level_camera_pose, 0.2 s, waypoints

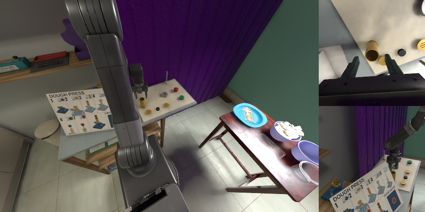R -135 585 551, 0 100 0, 100 0 8, 62. Base. Camera 715, 0 78 62, 100 0 0
R466646388500600500600500508062 B500500500

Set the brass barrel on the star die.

R466654388
